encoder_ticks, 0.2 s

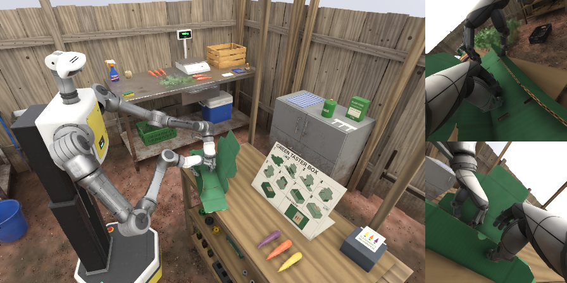R joints 25 23 -57 112 -26 -77 69, 602 -55 946, 46 1 -89, 89 2 46, 61, tips 12 10 134, 25 88 135, 6 88 135, -12 88 131. L joints 45 26 -40 84 79 -71 -48, 644 34 892, 0 -11 -99, 3 99 -11, 12, tips 16 -36 134, 24 -65 135, 7 -65 135, -12 -66 131. Torso joints 812. Base. Camera 443 -1024 1822, 17 80 -57, 98 -21 0
2327,2313,1399,3322,1753,1175,2835,61,12,10,134,25,88,135,6,88,135,-12,88,131,2555,2341,1595,3003,2949,1244,1501,12,16,-36,134,24,-65,135,7,-65,135,-12,-66,131,812,0,0,2048

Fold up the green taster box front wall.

2328,2313,1400,3319,1751,1177,2836,46,13,17,134,25,87,135,6,89,135,-12,89,131,2548,2335,1595,2988,2954,1251,1483,19,15,-31,136,24,-65,135,7,-65,135,-12,-66,131,811,0,0,2048
